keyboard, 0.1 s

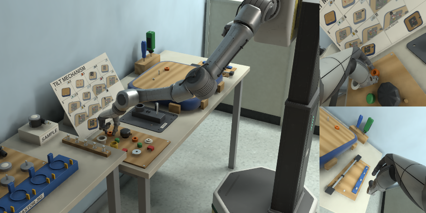R 415 945 2552, 0 100 0, -88 0 48, 7, tips 17 34 123, 18 68 124, 7 47 80, -11 43 71. L -235 1097 1781, 0 100 0, 92 0 -40, 10, tips 16 -32 133, 17 -69 135, 7 -47 78, -11 -44 69. Base. Camera 1116, 0 48 88, 100 0 0

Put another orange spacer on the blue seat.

L> r1 x10 thumb 0 -1 1 ring 0 0 -1
